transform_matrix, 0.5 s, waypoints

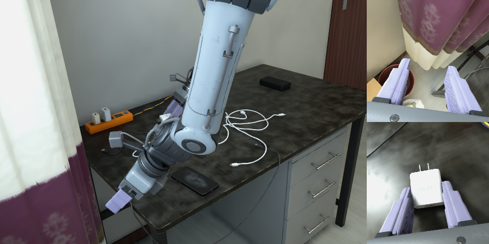R 394 -231 768, 58 41 -70, 58 -82 0, 41. L 316 442 906, 67 -4 -74, -6 -100 0, 50. Base. Camera 19 992 1380, 23 -86 -45, -97 -22 -7
right matrix: 0.574 0.579 0.579 0.394 0.408 -0.815 0.410 -0.231 0.710 0.001 -0.705 0.768; gripper: 0.041
left matrix: 0.742 -0.056 0.668 0.316 -0.041 -0.998 -0.038 0.442 0.669 0.000 -0.744 0.906; gripper: 0.050
base: 0.000 0.000 0.000

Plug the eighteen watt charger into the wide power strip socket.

right matrix: 0.595 0.560 0.576 0.386 0.384 -0.828 0.409 -0.238 0.706 -0.022 -0.708 0.824; gripper: 0.031
left matrix: 0.743 -0.057 0.667 0.316 -0.043 -0.998 -0.037 0.442 0.668 -0.001 -0.744 0.906
